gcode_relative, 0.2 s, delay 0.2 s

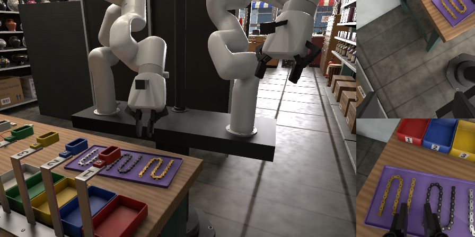R 474 113 106, 63 17 -76, 26 -96 1, 21. L 354 430 248, 36 -20 -91, -55 -83 -4, 89. Camera 1024 423 362, -87 -34 -35, -36 93 0

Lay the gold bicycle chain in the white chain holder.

T1 G91 G1 X2.3 Y11.7 Z-8.3 A0.2 B-0.4 C-3.0 S20.9
